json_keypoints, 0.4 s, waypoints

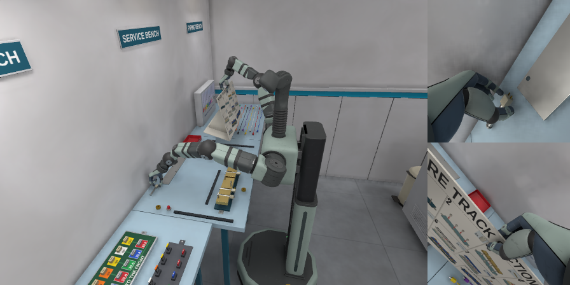R 419 -483 385, -25 0 -97, 97 0 -25, 0, tips 13 32 104, 18 42 105, 3 43 105, -10 42 102. L 705 135 17, 0 20 -98, -100 1 0, 15, tips 12 -20 104, 13 -59 105, 5 -36 62, -9 -34 56. Base. Camera 75 1046 842, 25 -84 -48, -97 -26 -6
{"right": {"points": [448.9, -483.2, 501.4, 409.4, -483.0, 387.7, 428.8, -483.0, 382.7], "thumb": [12.8, 32.1, 104.0], "index": [18.0, 41.9, 105.3], "middle": [3.2, 42.6, 105.4], "ring": [-10.2, 42.2, 101.9]}, "left": {"points": [705.3, 111.5, 134.7, 687.6, 135.1, 17.1, 722.8, 134.9, 17.0], "thumb": [12.4, -19.8, 104.5], "index": [12.7, -58.7, 105.2], "middle": [5.2, -36.5, 62.3], "ring": [-8.5, -33.9, 55.6]}, "base": [0.0, 0.0, 0.000]}

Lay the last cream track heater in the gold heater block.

{"right": {"points": [448.8, -483.1, 502.1, 409.2, -482.9, 388.4, 428.5, -483.0, 383.4], "thumb": [14.8, 56.2, 93.0], "index": [15.8, 22.4, 94.3], "middle": [3.6, 38.8, 103.5], "ring": [-9.9, 39.9, 100.9]}, "left": {"points": [704.6, 111.2, 130.1, 688.0, 134.6, 12.3, 723.3, 134.6, 12.6], "thumb": [12.6, -19.5, 104.5], "index": [13.1, -59.3, 105.5], "middle": [5.2, -36.2, 62.6], "ring": [-8.5, -33.9, 56.1]}, "base": [0.0, 0.1, 0.000]}
